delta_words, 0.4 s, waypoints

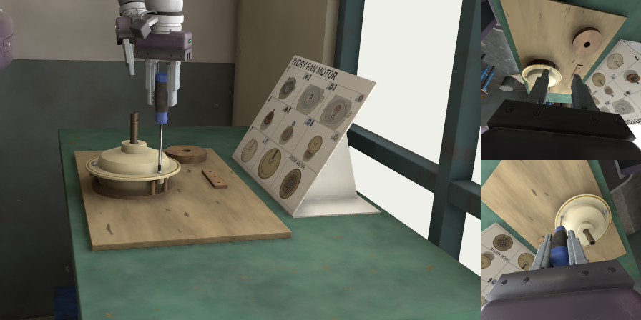R -132 216 1156, 0 100 1, -99 0 16, 27. L -209 209 1443, 20 89 -40, 95 -9 29, 42. Base. Camera 1238, 2 27 96, 100 -6 0

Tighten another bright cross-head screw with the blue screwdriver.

R left 1 down 2 near 2 cw 56 close 27 L right 0 B500500500
